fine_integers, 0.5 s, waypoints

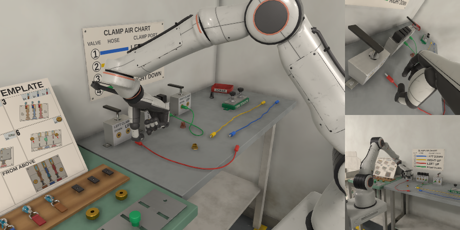R 672 104 37, 0 0 -100, 28 -96 0, 12, tips 24 43 154, 25 91 157, 9 62 105, -14 57 94, -30 55 85. Base. Camera -45 627 479, 69 -62 -38, -67 -74 0
67193,10403,3653,31059,4426,53,1180,2416,4316,15448,2499,9053,15681,913,6197,10524,-1387,5709,9358,-2994,5529,8486,0,0,0

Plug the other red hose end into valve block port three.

60189,5679,9430,31351,-604,17,1199,2427,4324,15448,2498,9025,15679,911,6207,10547,-1393,5701,9303,-2959,5532,8507,15,3,2
